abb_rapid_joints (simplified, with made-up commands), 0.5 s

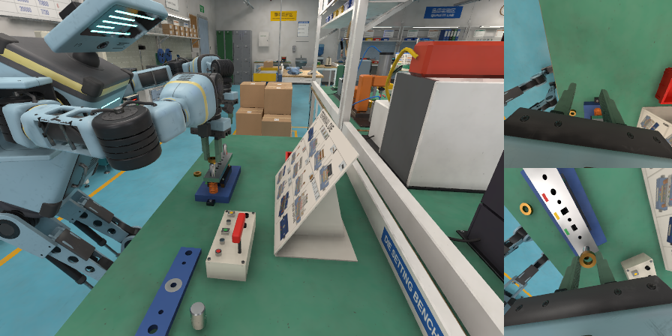R joints 120 39 -80 107 -87 99 8, 490 -168 146, 0 0 -100, 87 -50 0, 29. L joints 131 36 -92 93 -81 94 118, 543 182 167, 0 -1 -100, 87 -49 1, 44. Torso joints 366. Base. Camera 506 -919 449, 13 90 -42, 99 -14 0
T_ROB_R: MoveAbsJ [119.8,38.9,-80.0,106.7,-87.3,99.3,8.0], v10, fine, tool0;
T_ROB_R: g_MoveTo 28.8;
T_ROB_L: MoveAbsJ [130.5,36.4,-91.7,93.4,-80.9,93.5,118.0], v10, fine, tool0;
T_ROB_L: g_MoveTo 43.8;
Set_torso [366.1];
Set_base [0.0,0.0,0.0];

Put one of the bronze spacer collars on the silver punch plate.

T_ROB_R: MoveAbsJ [119.5,39.8,-81.4,108.1,-87.8,97.2,8.3], v30, fine, tool0;
T_ROB_R: g_MoveTo 17.9;
